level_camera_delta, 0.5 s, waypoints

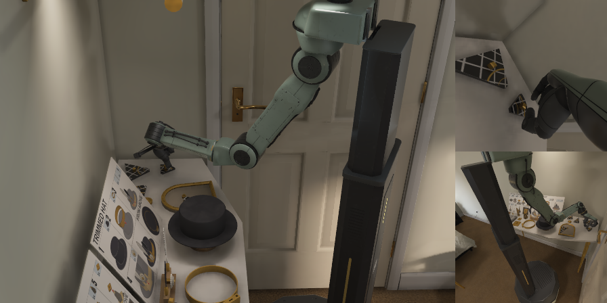R -228 1273 1942, 31 94 16, -31 -6 95, 10, tips 22 35 128, 23 78 131, 8 52 89, -13 48 79. Base. Camera 1307, 0 53 85, 100 0 0

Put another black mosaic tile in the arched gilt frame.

R500520500501500501501t500501500i500499500m500500500r500500500 B500500500
